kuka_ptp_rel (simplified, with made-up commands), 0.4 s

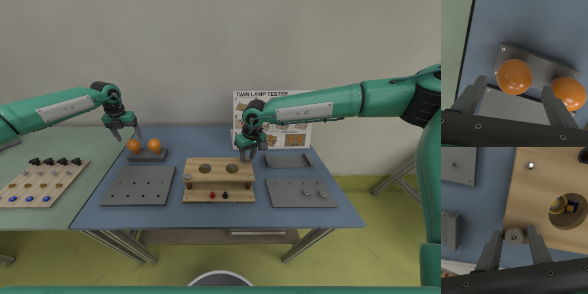R joints 111 29 -118 103 -75 70 45, 566 -111 104, 0 0 -100, -38 92 0, 36. L joints 102 53 -105 79 -82 86 -145, 668 419 129, 0 0 -100, 17 -99 0, 79. Torso joints 555. Base. Head 0 42. Camera 139 1 553, 74 0 -67, 0 -100 0

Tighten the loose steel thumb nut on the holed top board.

R: PTP_REL {A1 -2.96, A2 1.24, A3 4.02, A4 -0.09, A5 -2.24, A6 3.08, A7 -47.00}
L: PTP_REL {A1 0.05, A2 0.01, A3 0.02, A4 0.02, A5 0.01, A6 0.06, A7 0.01}
